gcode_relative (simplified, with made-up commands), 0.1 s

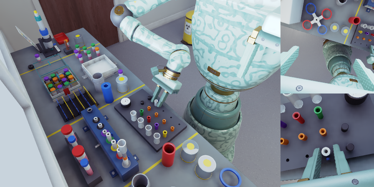R 392 -87 35, 54 0 -84, 0 -100 0, 25. L 445 258 410, 0 0 -100, 0 -100 0, 110. Base. Camera 768 296 657, -41 -55 -73, -77 64 -4

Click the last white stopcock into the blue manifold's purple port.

T1 G91 G1 X0.3 Y0.1 Z0.3 A0.0 B0.0 C0.0 S0.0
